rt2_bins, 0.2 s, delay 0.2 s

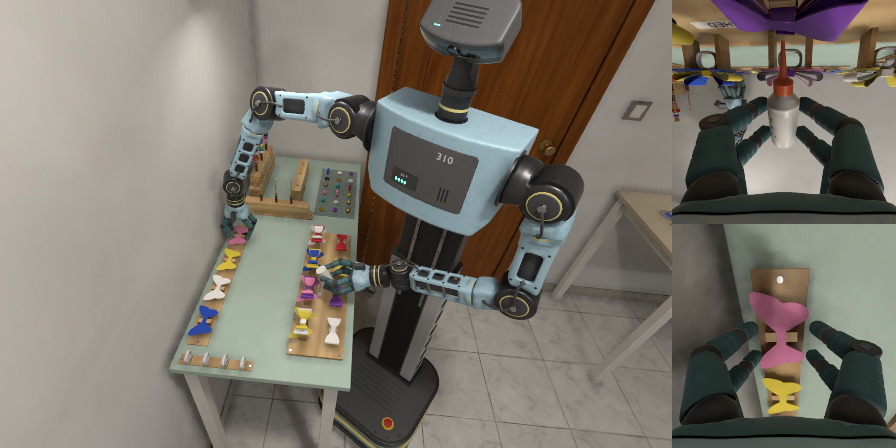R 171 -613 35, 0 0 -100, -55 83 0, 53, tips 18 -34 131, 19 34 131, -19 34 131, -19 -34 131. L 186 -189 117, 44 -84 -31, 88 47 0, 27, tips 19 21 131, 19 -23 131, -19 -22 131, -19 21 131. Base. Camera 789 241 963, -63 -43 -65, -61 79 7

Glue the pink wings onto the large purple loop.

0 128 128 128 128 128 128 134 128 128 128 128 128 128 128 128 128 128 128 128 128 128 128 128 128 128 226 128 128 128 128 128 128 128 128 128 128 128 128 128 128 128
